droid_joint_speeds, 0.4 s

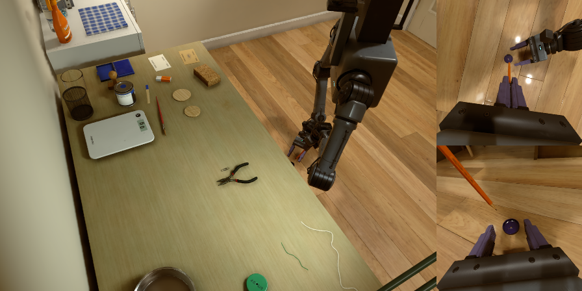R joints 8 26 -106 59 34 16 -145, 156 -43 47, 36 77 -53, 90 -43 0, 62. L joints 16 39 -105 124 24 -70 -152, 119 40 242, 20 -24 -95, -77 -63 0, 6. Torso joints 22. Base. Camera 370 1296 1611, 12 -65 -75, -98 -18 0

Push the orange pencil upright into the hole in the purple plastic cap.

[-0.01, -0.01, 0.00, -0.01, 0.00, 0.00, 0.00, 0.35, 0.01, 0.01, -0.02, 0.01, 0.02, 0.00, -0.01, 1.00, 0.000, 0.000, 0.000, 0.000]
